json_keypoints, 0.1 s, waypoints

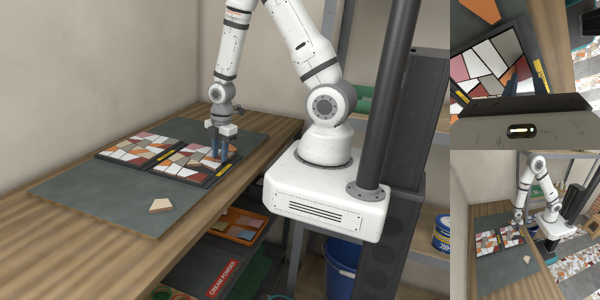R 405 -29 48, 1 -1 -100, -96 28 -1, 31. Base. Camera -115 985 573, 41 -82 -40, -89 -46 4
{"arm": {"points": [404.1, -28.4, 167.8, 429.6, -36.5, 48.1, 380.3, -22.0, 47.6]}, "base": [0.0, 0.0, 0.000]}

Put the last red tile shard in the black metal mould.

{"arm": {"points": [404.9, -29.0, 161.1, 426.2, -35.7, 41.1, 383.5, -23.1, 41.1]}, "base": [0.6, 0.0, 0.000]}
